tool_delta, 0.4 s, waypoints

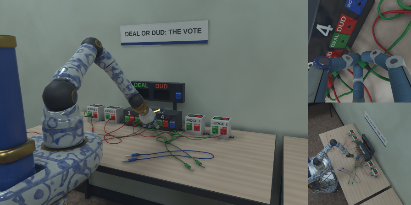R -5 440 1390, 36 71 60, -35 70 -62, 8, tips 0 -10 143, 12 4 144, -13 4 145. Base. Camera 489, 0 21 98, 100 2 0

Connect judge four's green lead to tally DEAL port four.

R498481519503512491492t500502499i490496495m512496494 B500500500
